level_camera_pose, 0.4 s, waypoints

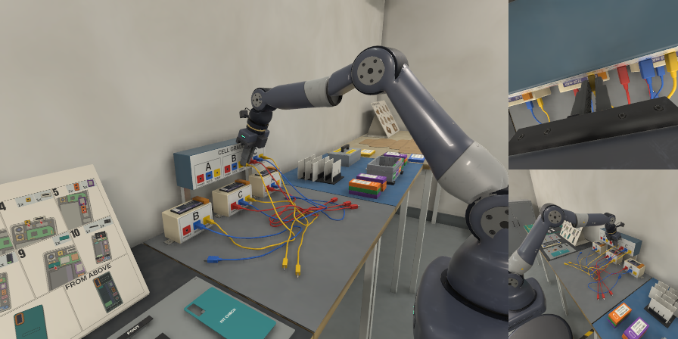R -39 239 930, -32 91 25, 60 0 80, 10. Base. Camera 410, -1 28 96, 100 4 0
R490560483468591525560500580010 B500500500

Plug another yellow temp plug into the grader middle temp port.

R490560483466591525560501580025
